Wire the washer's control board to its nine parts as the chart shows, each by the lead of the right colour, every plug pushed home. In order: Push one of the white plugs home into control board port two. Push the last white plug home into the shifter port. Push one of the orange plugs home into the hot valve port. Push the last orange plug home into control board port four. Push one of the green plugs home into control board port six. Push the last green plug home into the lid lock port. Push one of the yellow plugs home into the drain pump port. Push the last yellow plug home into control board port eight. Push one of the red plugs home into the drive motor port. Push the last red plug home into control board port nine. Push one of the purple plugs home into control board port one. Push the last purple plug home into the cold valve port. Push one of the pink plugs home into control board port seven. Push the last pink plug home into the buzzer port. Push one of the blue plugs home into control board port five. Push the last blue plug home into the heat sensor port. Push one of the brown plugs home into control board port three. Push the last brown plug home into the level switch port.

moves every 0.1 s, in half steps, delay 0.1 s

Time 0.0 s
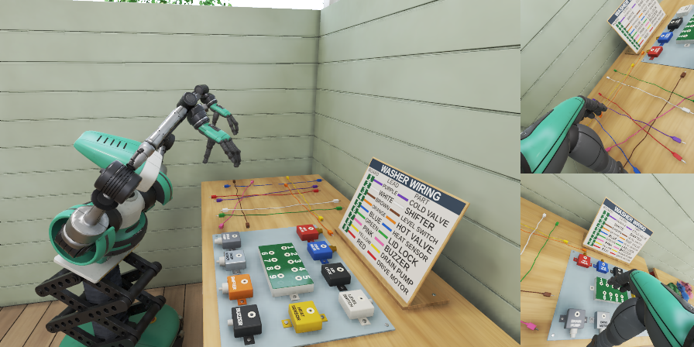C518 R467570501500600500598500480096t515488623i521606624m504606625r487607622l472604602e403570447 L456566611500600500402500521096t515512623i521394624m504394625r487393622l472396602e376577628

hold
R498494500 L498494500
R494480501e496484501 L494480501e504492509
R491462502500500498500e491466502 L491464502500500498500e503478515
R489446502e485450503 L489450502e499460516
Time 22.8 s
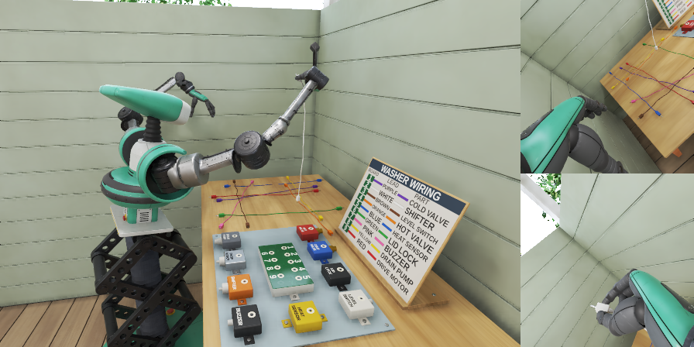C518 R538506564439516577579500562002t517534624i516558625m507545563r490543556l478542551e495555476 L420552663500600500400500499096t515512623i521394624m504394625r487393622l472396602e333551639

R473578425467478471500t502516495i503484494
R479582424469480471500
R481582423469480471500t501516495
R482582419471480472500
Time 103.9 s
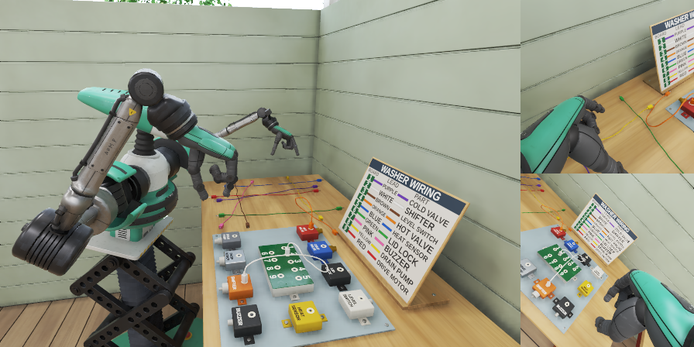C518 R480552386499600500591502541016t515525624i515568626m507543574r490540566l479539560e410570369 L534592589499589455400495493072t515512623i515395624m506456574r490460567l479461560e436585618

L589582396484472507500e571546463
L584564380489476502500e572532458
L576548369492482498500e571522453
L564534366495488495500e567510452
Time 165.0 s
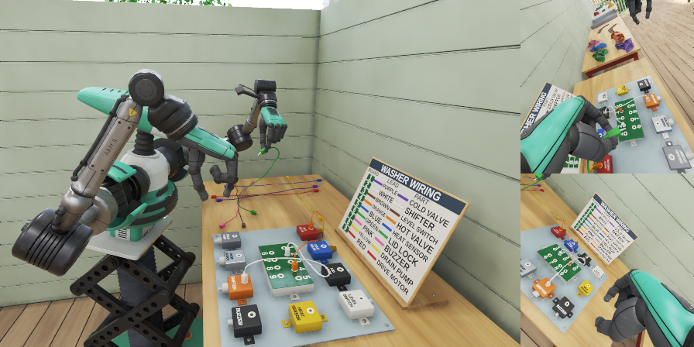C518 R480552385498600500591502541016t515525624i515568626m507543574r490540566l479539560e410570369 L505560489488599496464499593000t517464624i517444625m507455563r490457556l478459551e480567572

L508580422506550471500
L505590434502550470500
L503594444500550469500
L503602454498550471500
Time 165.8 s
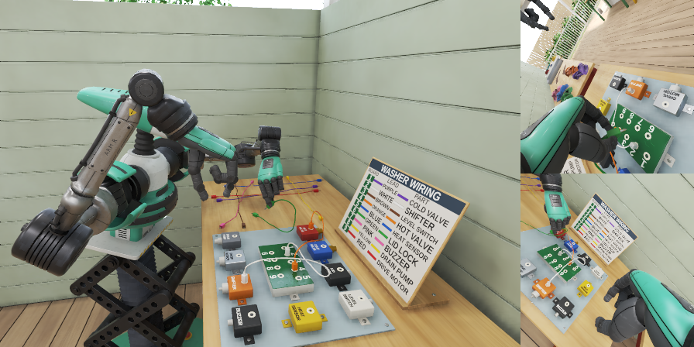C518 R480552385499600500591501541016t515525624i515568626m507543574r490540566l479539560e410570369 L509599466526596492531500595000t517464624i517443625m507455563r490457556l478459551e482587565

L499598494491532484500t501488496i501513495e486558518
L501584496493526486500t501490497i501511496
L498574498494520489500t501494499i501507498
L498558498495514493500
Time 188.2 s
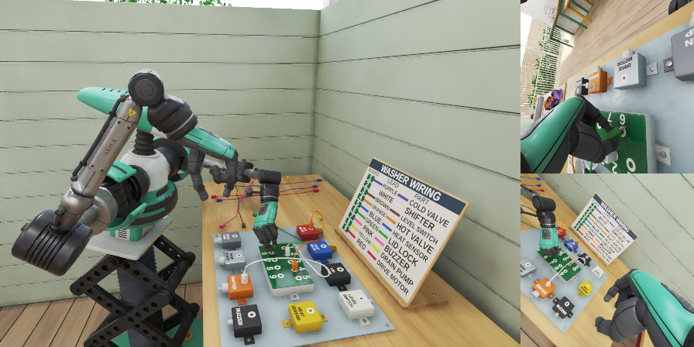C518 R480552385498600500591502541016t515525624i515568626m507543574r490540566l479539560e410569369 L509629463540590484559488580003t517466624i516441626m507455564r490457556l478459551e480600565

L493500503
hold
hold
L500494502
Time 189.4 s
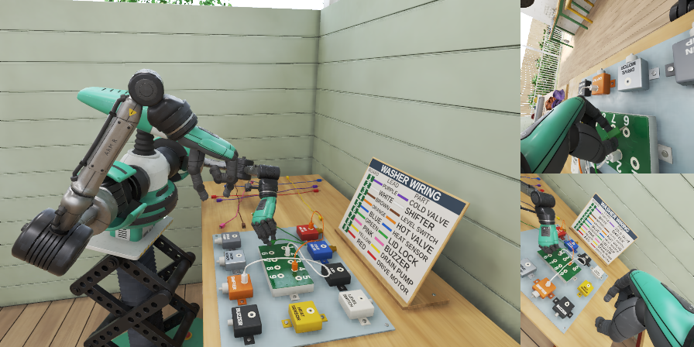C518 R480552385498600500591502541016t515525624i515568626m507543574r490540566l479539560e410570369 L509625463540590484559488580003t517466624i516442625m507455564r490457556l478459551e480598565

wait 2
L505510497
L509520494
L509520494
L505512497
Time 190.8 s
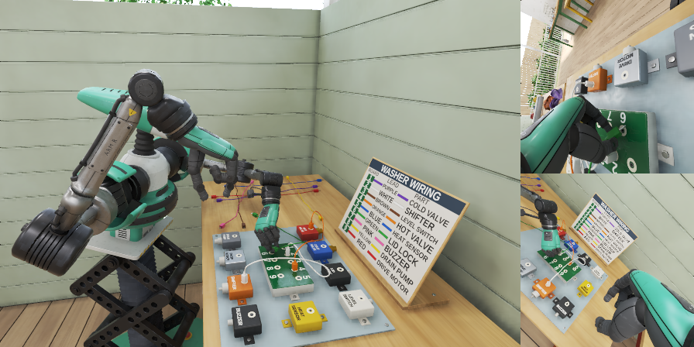C518 R480552385498600500591502541016t515525624i515568626m507543574r490540566l479539560e410570369 L511631461540590484559488580003t517466624i516442625m507455564r490457556l478459551e480600563

L493498505
L493498505
L493498505
L493498505
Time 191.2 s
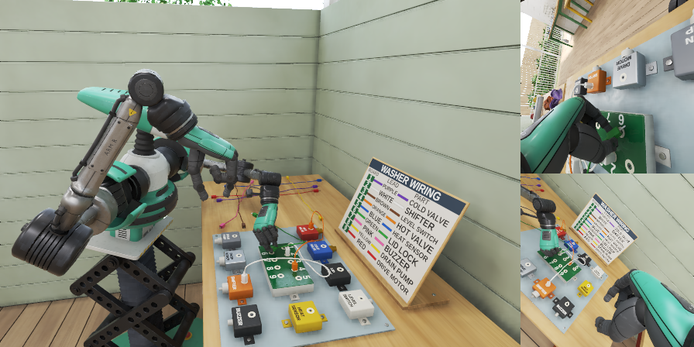C518 R480552385498600500591502541016t515525624i515568626m507543574r490540566l479539560e410570369 L509631462540590484559488580003t517466624i516442625m507455564r490457556l478459551e480600565

L493498505
L495500505
L495500505
hold
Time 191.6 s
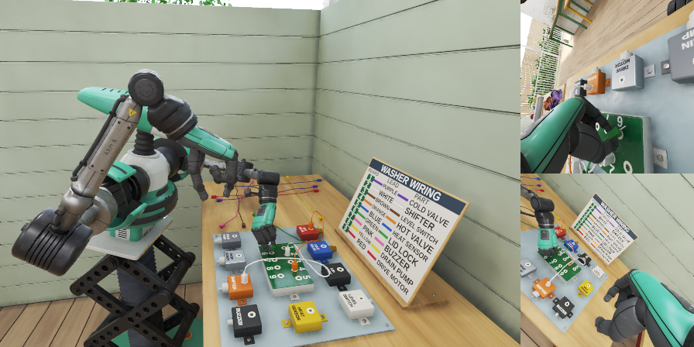C518 R480552385498600500591502541016t515525624i515568626m507543574r490540566l479539560e410570369 L508631463540590484559488580003t517466624i516442625m507455564r490457556l478459551e479600566

hold
hold
L500496500
L500490500
L502486500
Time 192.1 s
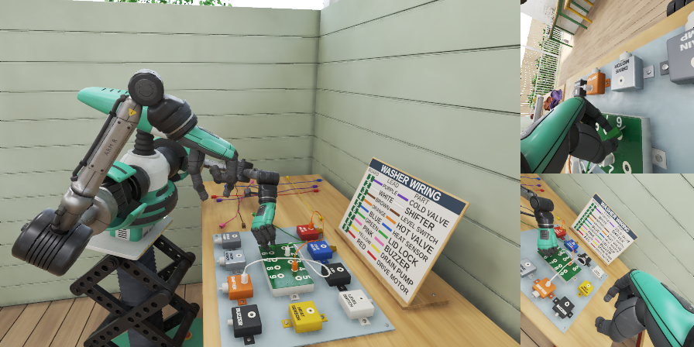C518 R480552385498600500591502541016t515525624i515568626m507543574r490540566l479539560e410570369 L508630463540590484559488580003t517466624i516442625m507455564r490457556l478459551e480600566

L502484498
L502484498
L502484500
hold
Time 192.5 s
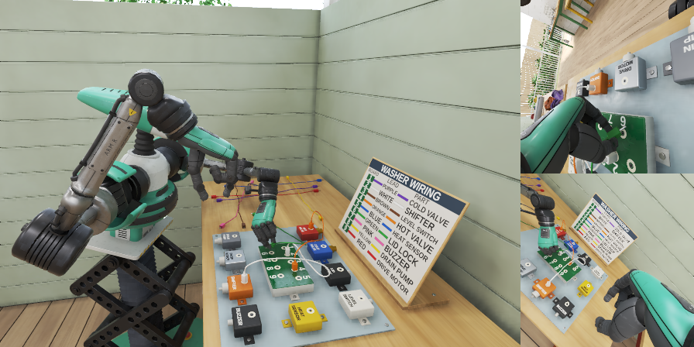C518 R480552385498600500591502541016t515525624i515568626m507543574r490540566l479539560e410570369 L509627463540590484559488580003t517466624i516442625m507455564r490457556l478459551e480599565

L500496500
hold
hold
L502502498495500493500
L502506498488502487500
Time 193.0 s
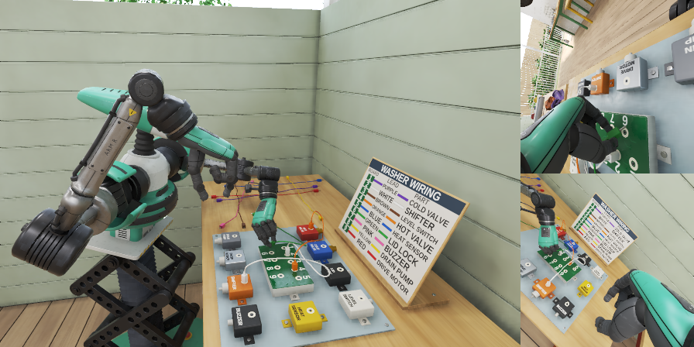C518 R480552385498600500591502541016t515525624i515568626m507543574r490540566l479539560e410569369 L509626463541590484558488580003t517466624i516442625m507455564r490457556l478459551e480599566

L504510499485502483500
L504508499485502483500
L502508498
L501508496
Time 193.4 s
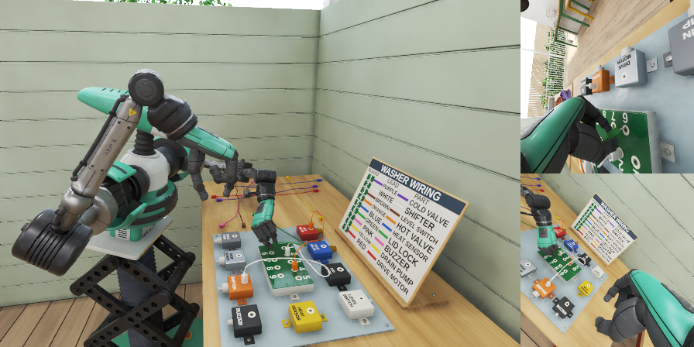C518 R480552385498600500591502541016t515525624i515568626m507543574r490540566l479539560e410570369 L510628462550583475558489581003t517466624i516442625m507455564r490457556l478459551e478602570

L501508496
L503508495
L503506495
L503506496
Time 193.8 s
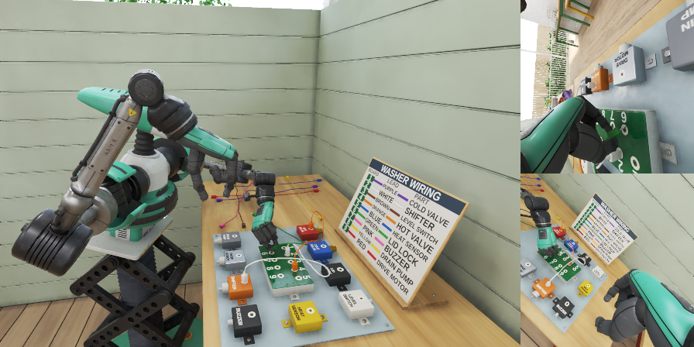C518 R480552385498600500591502541016t515525624i515568626m507543574r490540566l479539560e410570369 L511630461550583475558489581003t517466624i516442625m507455564r490457556l478459551e478603569

L500506498
L498506500
L495504503
L495500505
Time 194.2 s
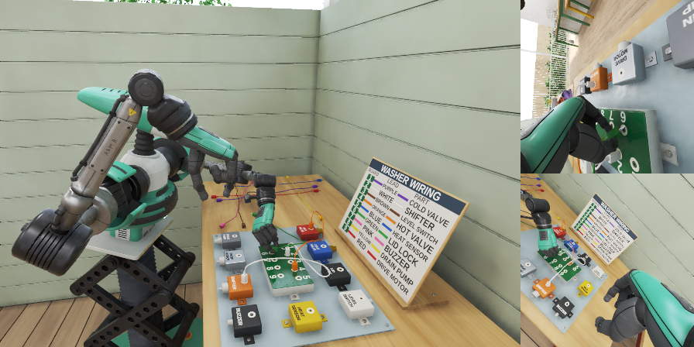C518 R480552385498600500591502541016t515525624i515568626m507543574r490540566l479539560e410570369 L511631461550583475558489581003t516466624i516442625m507455564r490457556l478459551e478603569

L494498507
L493498507
L493498507
L493498505
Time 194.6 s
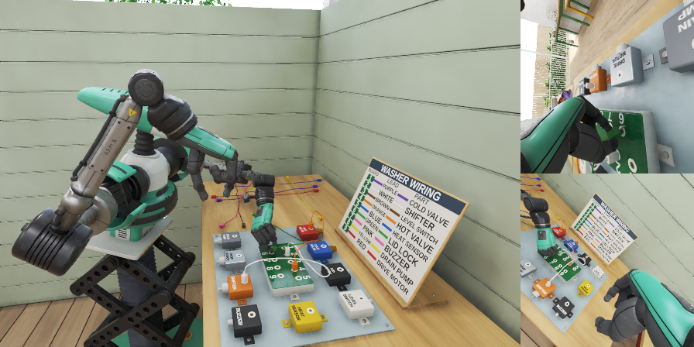C518 R480552385498600500591502541016t515525624i515568626m507543574r490540566l479539560e410570369 L509630462550583475558489581003t516466624i516442625m507455564r490457556l478459551e477603570

L495498505
L494500507
hold
L498500502
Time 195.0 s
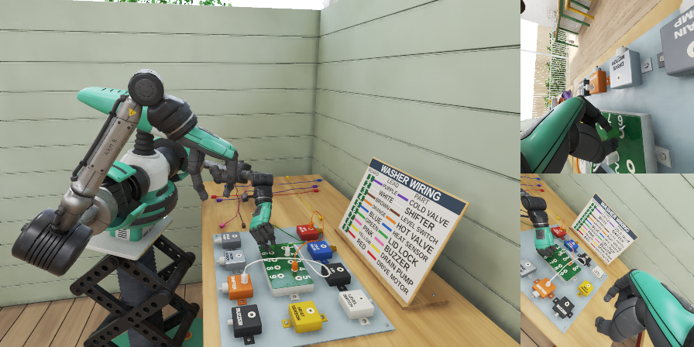C518 R480552385498600500591502541016t515525624i515568626m507543574r490540566l479539560e410570369 L508630463550583475558489581003t516466624i516442625m507455564r490457556l478459551e477603572

hold
hold
L500494500i501507498
L500490500t500493499r500500501
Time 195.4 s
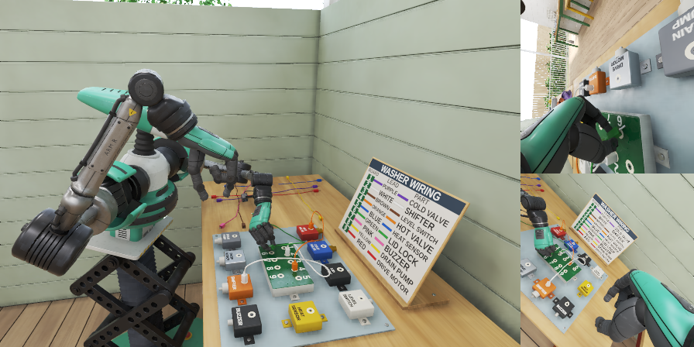C518 R480552385498600500591502541016t515525624i515568626m507543574r490540566l479539560e410570369 L508630463550583475558489581003t516467624i516442625m507455564r490457556l478459551e477603572

L498486500i501506498l501500501e504488503
L498486500m500500501
L500486500
L500490500r500501501
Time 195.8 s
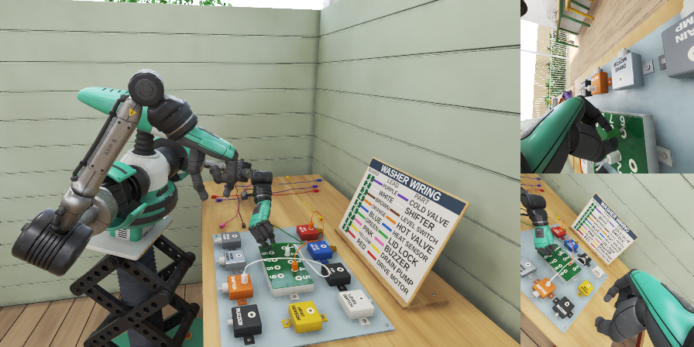C518 R480552385498600500591502541016t515525624i515568626m507543574r490540566l479539560e410570369 L508628463550583475558489581003t516466625i516442625m507455564r490457557l479459552e477601572

L500494500
Lt501494498m499500501l500501501
hold
hold
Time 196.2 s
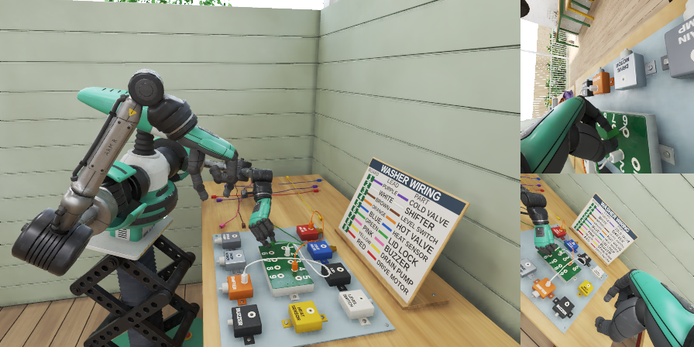C518 R480552385498600500591502541016t515525624i515568626m507543574r490540566l479539560e410570369 L508627463550583475558489581003t516466625i516441625m506455565r490458558l478459553e478601571

L500490500498500500500
L500480502496500501500
L500462502495498505500
L502446502496494507500
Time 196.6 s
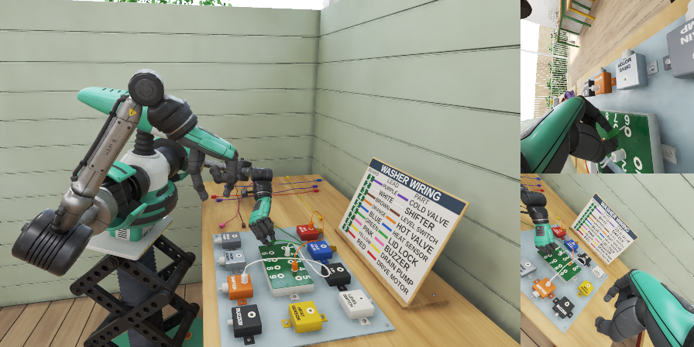C518 R480552385498600500591502541016t515525624i515568626m507543574r490540566l479539560e410570369 L508624463550583473558491581003t517466625i516442625m506455565r490458558l478460553e478600572

L504428501498488508500
L504424501500482510500
L506446501500476512500
L508484502501472516500
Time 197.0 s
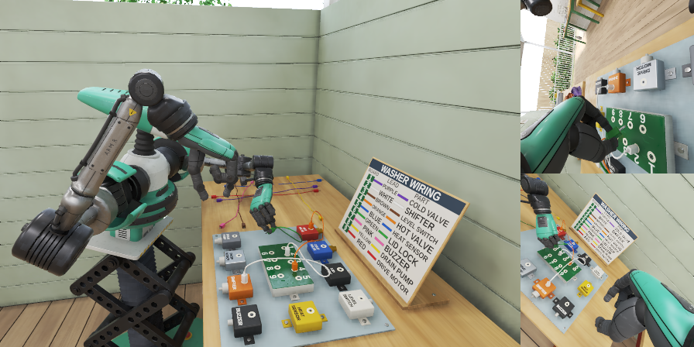C518 R480552385498600500591502541016t515525624i515568626m507543574r490540566l479539560e410569369 L509611464547585477551495586003t517467625i516442625m506455565r490458558l478460553e480595570

L507532504501472516500
L507564504500476512500
L504574503500484508500e489526512
L502562502499490504500
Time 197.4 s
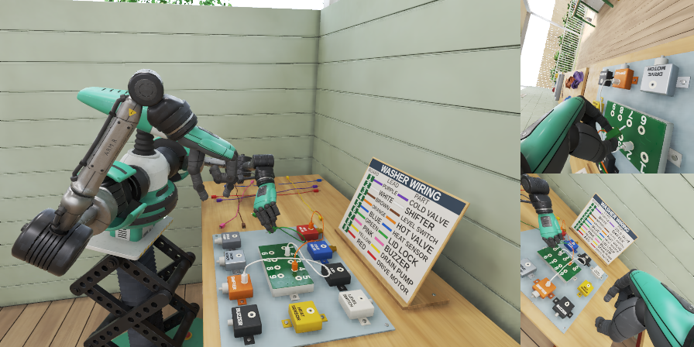C518 R480552385498600500591502541016t515525624i515568626m507543574r490540566l479539560e410570369 L510618464541590485535500594003t517467625i516442625m506455565r490458558l478460553e479598571

L500542500
L500526500i501506498
L500510500
hold
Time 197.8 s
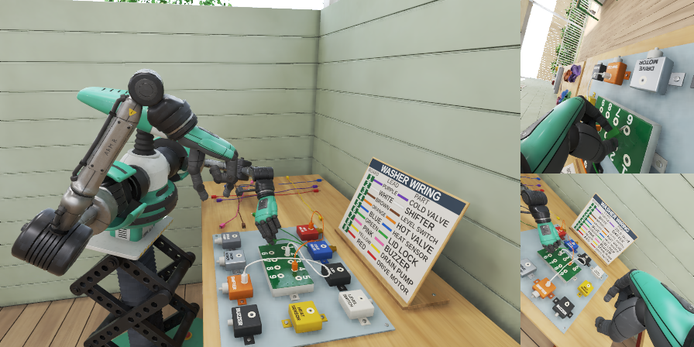C518 R480552385499600500591502541016t515525624i515568626m507543574r490540566l479539560e410569369 L510626465540590486532500595003t517466625i516442625m506455565r490458558l478460553e478601572

hold
hold
L503500495508506491500
L506502489515512485500
L504504489513510486500
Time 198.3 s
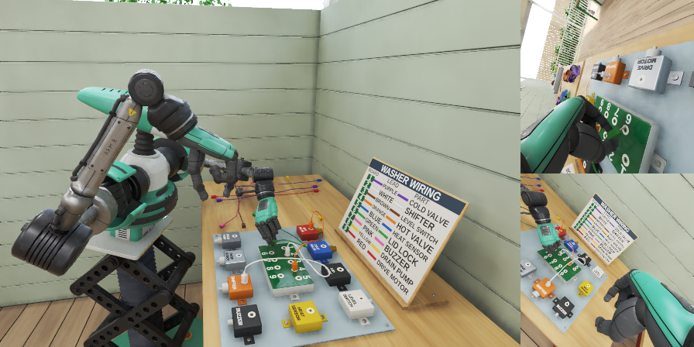C518 R480552386498600500591502541016t515525624i515568626m507543574r490540566l479539560e410569369 L511627464543589488534496594003t517466625i516441625m506455565r490458558l478460553e479599569

L504506493
L503506496
L503506496
L503506496
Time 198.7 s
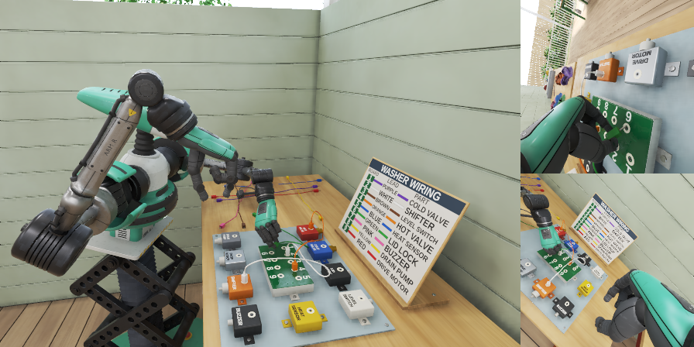C518 R480552385498600500591502541016t515525624i515568626m507543574r490540566l479539560e410569369 L512628463547588490537491593003t517466625i516441625m506455565r490458558l478460553e479599568

L503506496
L502506498
L500506500
L496502501
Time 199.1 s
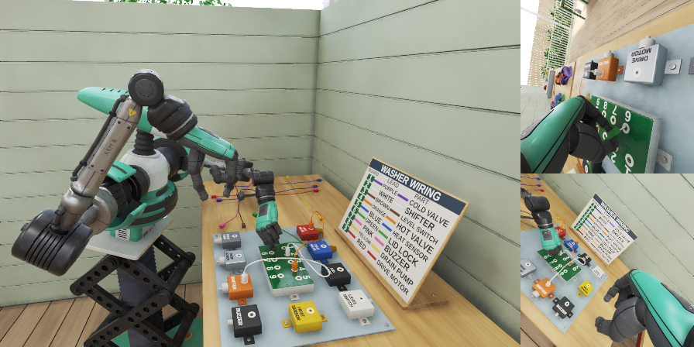C518 R480552385498600500591502541016t515525624i515568626m507543574r490540566l479539560e410569369 L512629462547588490537491593003t517466625i516441625m506455565r490458558l478460553e479600567

L493500503
L491496504
L489496504
L489496504
